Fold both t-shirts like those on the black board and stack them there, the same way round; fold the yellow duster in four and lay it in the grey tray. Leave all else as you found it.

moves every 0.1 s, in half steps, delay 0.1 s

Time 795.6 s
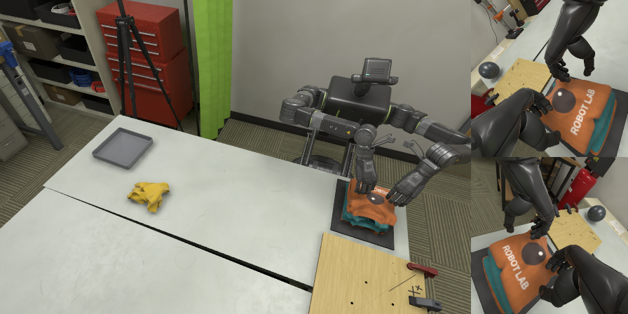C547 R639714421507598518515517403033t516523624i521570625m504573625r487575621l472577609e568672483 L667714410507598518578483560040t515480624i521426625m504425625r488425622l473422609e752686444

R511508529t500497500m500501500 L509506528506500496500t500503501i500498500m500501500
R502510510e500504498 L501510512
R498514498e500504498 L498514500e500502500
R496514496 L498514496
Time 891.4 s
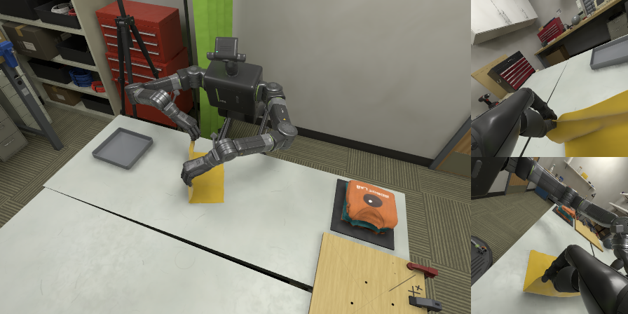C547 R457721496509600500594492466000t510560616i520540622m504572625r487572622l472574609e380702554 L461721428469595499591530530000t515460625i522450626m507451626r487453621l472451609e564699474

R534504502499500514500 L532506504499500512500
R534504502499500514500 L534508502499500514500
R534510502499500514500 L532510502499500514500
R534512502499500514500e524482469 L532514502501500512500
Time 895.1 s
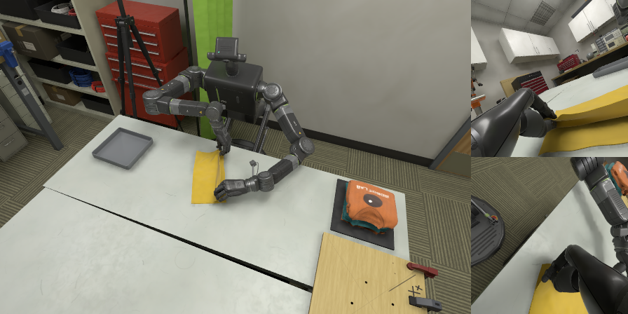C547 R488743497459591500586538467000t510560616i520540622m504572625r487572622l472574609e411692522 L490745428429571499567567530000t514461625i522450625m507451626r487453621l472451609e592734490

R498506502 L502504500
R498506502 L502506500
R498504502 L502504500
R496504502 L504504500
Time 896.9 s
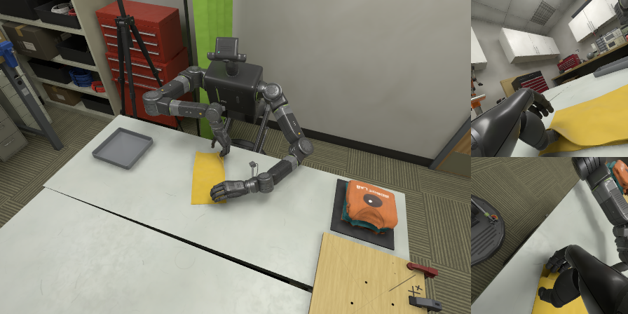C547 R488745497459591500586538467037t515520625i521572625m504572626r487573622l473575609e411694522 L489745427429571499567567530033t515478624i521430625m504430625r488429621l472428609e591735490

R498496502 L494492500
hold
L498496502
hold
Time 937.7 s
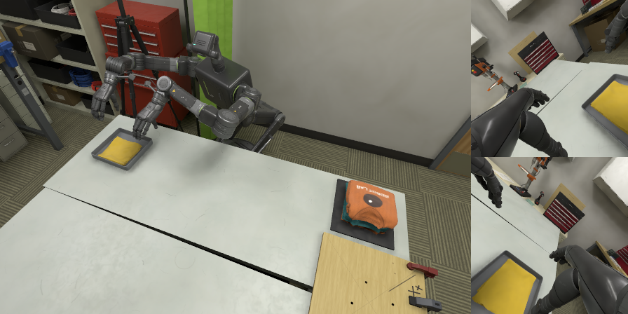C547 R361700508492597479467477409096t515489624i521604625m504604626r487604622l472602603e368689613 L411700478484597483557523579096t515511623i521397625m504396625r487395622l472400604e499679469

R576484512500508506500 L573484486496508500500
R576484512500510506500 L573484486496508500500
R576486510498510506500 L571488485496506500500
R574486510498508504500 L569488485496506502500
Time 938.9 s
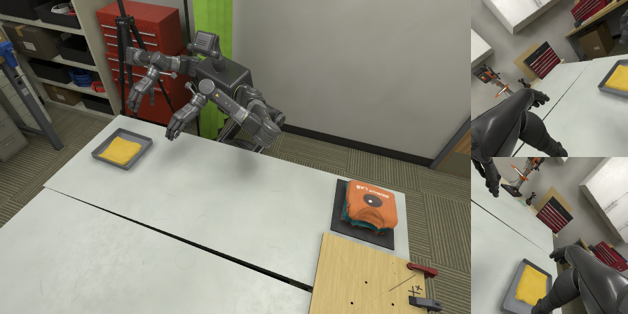C547 R401693513478595478454470416096t515489624i521604625m504604626r487604622l472603603e372677603 L449693469478595478567531568096t515511623i521396625m504396625r487395622l472400604e541685463

R498498502
L500496502498500500500
hold
hold
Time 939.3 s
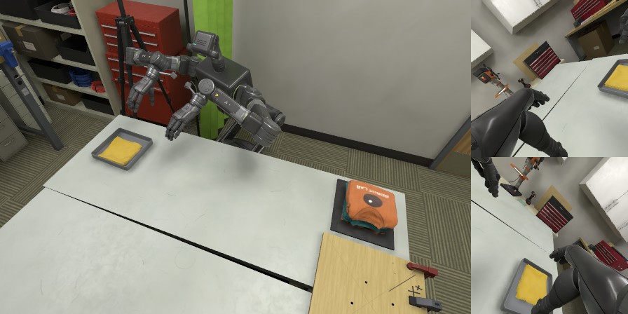C547 R400693513478595478454470417096t515489624i521604625m504604626r487605622l472603603e372677602 L448693469478595478567531567096t515511623i521396625m504396625r487395622l472400604e541684463

hold
hold
R498500502e500496504 L498498504
hold
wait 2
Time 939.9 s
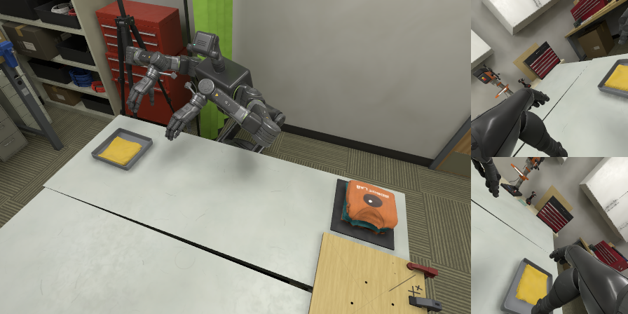C547 R400693513478595478454470416096t515489624i521604625m504604626r487605622l472603603e372676603 L448693469478595478567531567096t515511623i521396625m504396625r487395622l472400604e541684463

R500498504
hold
hold
R500498502
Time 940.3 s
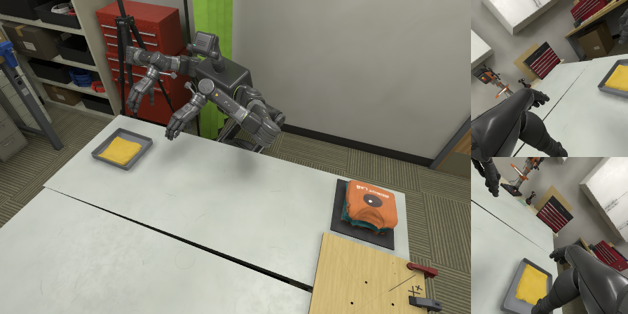C547 R400693513478595478454470416096t515489624i521604625m504604626r487605622l472603603e372676603 L448693469478595478567531567096t515511623i521396625m504396625r487395622l472400604e541684463

hold
hold
hold
hold
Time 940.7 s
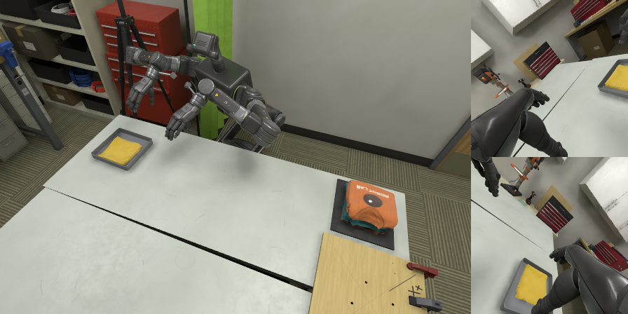C547 R400693513478595478454470416096t515489624i521604625m504604626r487605622l472603603e372676603 L448693469478595478567531567096t515511623i521396625m504396625r487395622l472400604e541684463

hold
hold
hold
hold
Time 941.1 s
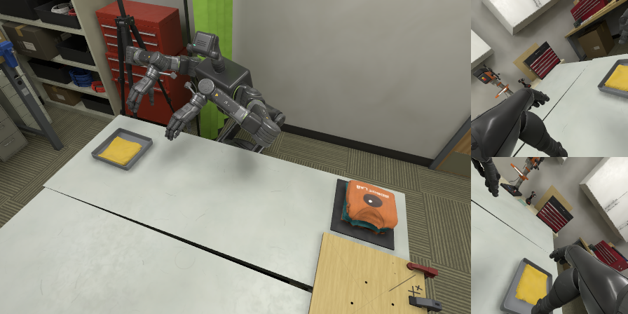C547 R400693513478595478454470416096t515489624i521604625m504604626r487605622l472603603e372676603 L448693469478595478567531567096t515511623i521396625m504396625r487395622l472400604e541684463

done
